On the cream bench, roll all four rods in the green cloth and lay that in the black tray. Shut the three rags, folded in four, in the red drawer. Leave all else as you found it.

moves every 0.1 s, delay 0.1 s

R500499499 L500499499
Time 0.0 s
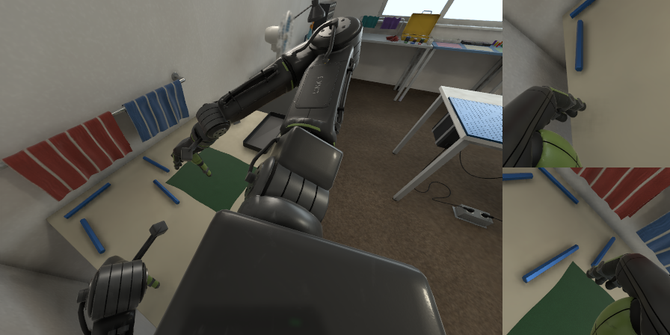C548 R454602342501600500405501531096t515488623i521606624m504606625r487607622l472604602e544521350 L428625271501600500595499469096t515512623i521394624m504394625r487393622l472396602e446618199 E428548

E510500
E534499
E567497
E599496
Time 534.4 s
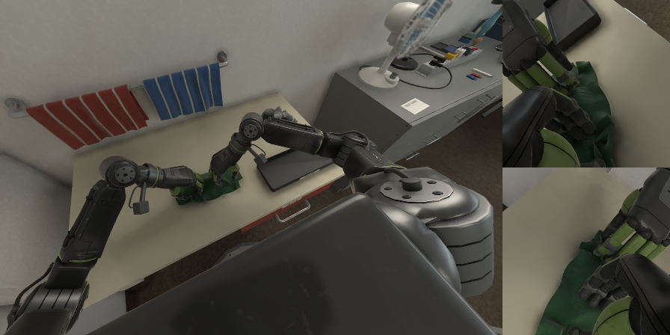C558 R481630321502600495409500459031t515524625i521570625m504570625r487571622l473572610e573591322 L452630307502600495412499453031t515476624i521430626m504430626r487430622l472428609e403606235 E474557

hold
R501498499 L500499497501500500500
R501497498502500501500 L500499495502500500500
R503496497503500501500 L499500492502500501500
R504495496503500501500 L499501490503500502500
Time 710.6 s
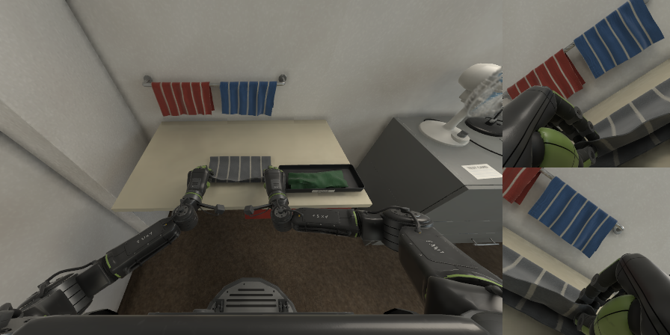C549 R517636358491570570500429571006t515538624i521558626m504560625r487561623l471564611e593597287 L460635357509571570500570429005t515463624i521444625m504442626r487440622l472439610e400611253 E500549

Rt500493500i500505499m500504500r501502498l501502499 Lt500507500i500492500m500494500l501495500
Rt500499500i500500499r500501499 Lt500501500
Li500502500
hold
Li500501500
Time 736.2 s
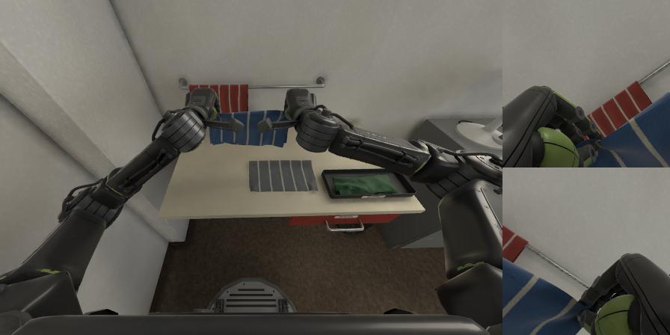C549 R530569369500577564501436577000t512546622i518556626m503556624r488556620l472551610e603561298 L473569369501576565500565424000t515458623i525447625m503448625r489454621l472451609e410587294 E500549

R483502509499500500500 L483502509499499500500
R480503511 L480503511
R478505513 L478505512
R477506513499500499500 L477506512499500501500
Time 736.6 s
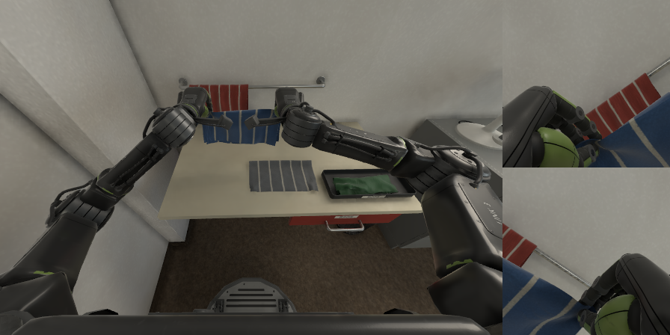C549 R522571374500577564501436577000t512546622i518556626m503556624r488556620l472551610e597562302 L466571374500577564500564423000t515458623i525447625m503448625r489454621l472451609e406586292 E500549

R477507512e478500511 L477507513
R478508513500499500500 L478507513
R479509513500499500500 L479509512499500500500
R480510512499500500500 L479510512
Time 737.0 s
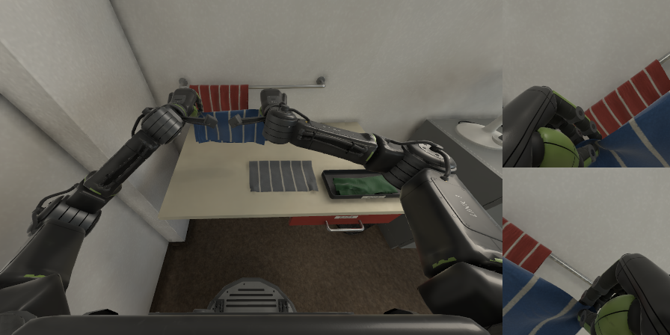C549 R512575380500578563500437578000t512546622i518556626m503556624r488556620l472551610e587563307 L456575380500578563500563422000t515458623i525447625m503448625r489454621l472451609e401586288 E500549

R480510512499500500500 L479510513499500499500
R480511513 L479510513
R480511513499499501500 L480510513499500500500e492496496
R481512513e478502505 L481512512499500500500
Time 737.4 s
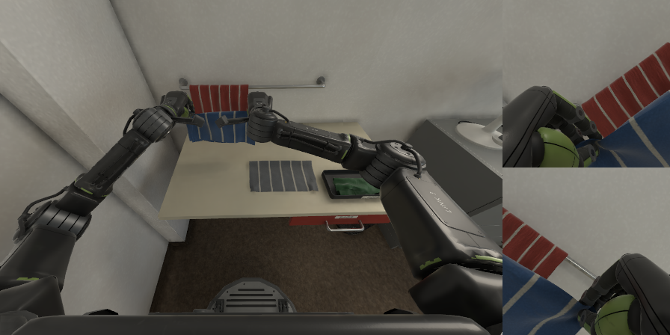C549 R503580386500579561500439579000t512546622i518556626m503556624r488556620l472551610e577565310 L446580386500579561500561421000t515458623i525447625m503448625r489454621l472451609e398585284 E500549

R482513512499499501500 L482512512499500499500
R483513512499499501500 L482513512499501499500
R484516511499499502500 L483515512499501499500
R486518509499499502500 L486518509499501499500
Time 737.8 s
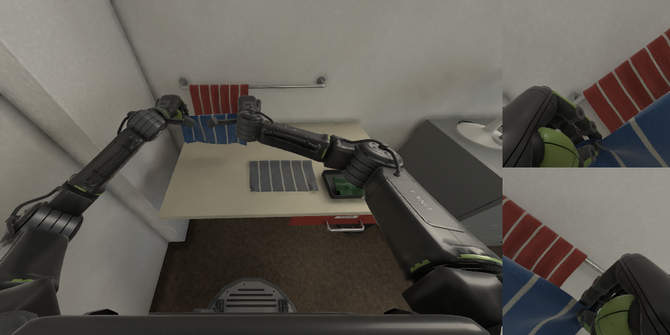C549 R495586392498580560499440580000t512546622i518556626m503556624r488556620l472551610e568567311 L438587392502580560500560420000t515458623i525447625m503448625r489454620l472451609e395584283 E500549

R489521507 L489521506
R494523502 L494523502
R499524497e497510497 L499525497
R501525493 L501525493
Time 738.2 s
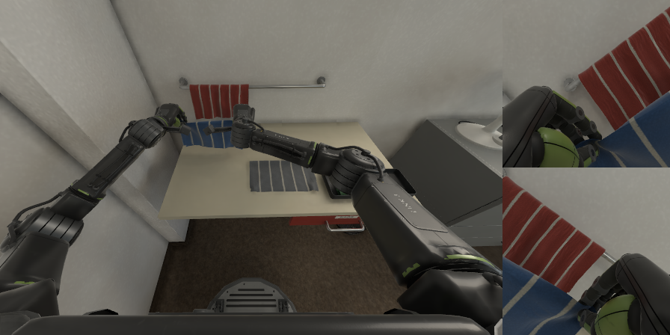C549 R490597394497581559500441581000t512546622i518556626m503556624r488556620l472551610e562571310 L434597394503581559500559419000t515458623i525447625m503448625r489454621l472451609e395586280 E500549

R502524490 L502524490
R501522485 L502521485
R501518480501500500500 L501518480501500500500
R501515477502500500500 L501514477502500500500
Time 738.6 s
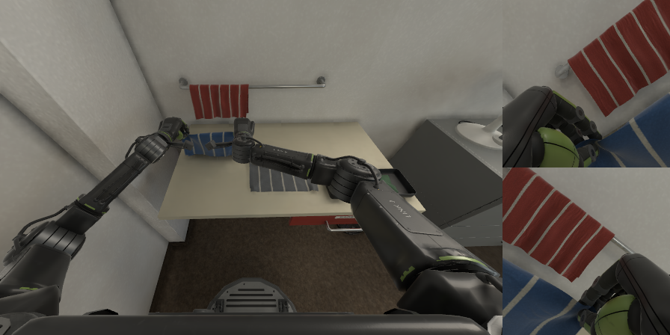C549 R490607389497580559500441581000t512546622i518556626m503556624r488556620l472551610e562577309 L434607389503581559500559419000t515458623i525447625m503448625r489454620l472451609e395592275 E500549

R502514475502500500500e507511495 L501513475503500500500
R501514475502500500500e506510495 L501514475503500500500e494509478
R501515476503500500500e504512494 L501515476502500500500e495509478
R501515476503500500500 L501515477502500500500e498510478
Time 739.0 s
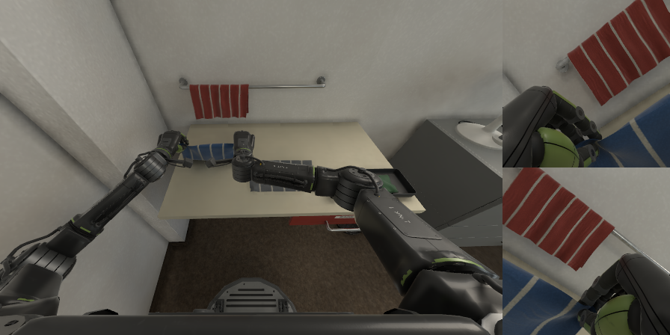C549 R490614379496578562500438578000t512546622i518556626m503556624r488556620l472551610e566583306 L434614379503578562500563422000t515458623i525447625m503448625r489454620l472451609e392597266 E500549

R501515476502500500500 L502515476503500500500
R501514476502500500500 L502514476503500500500
R501515476503500500500 L501515476503500500500
R501515476503500500500 L501515476503500501500
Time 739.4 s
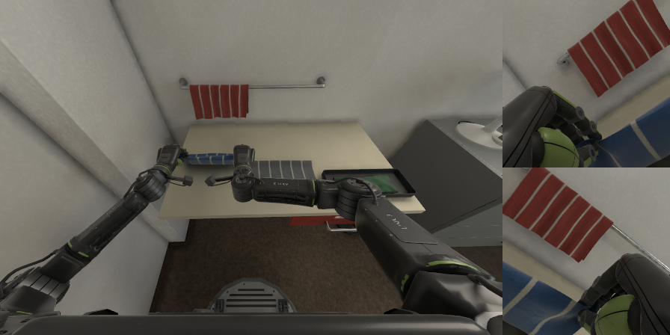C549 R491621369496576565499435576000t512546622i518556626m503556624r488556620l472551610e567589303 L434621369503575566501566425000t515458623i525447625m503448625r489454620l472451609e392602255 E500549

R501515476503500500500 L501515476503500501500
R501514476503500500500e500511493 L501514476503500500500
R501515476503500500500e499510493 L501515476503500500500
R501514476503500500500e499511492 L501514476503500500500
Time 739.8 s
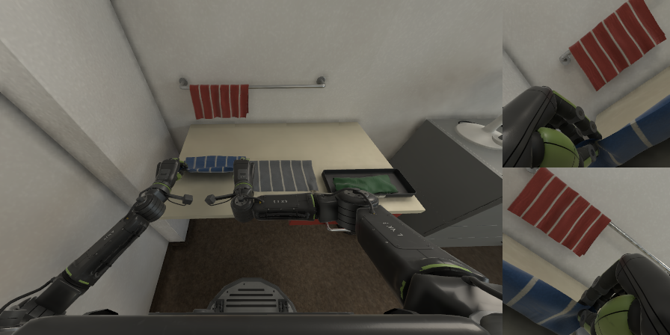C549 R491627359496572569499431573000t512546622i518556626m503556624r488556620l472551610e568594299 L434627358503572569501569428000t515458623i525447625m503448625r489454620l472451609e394608243 E500549

R501513476e499512491 L502513477502500500500
R501512477502500500500e499511492 L502512478502500500500
R501509480 L501510480
R500506485501500500500 L500507485
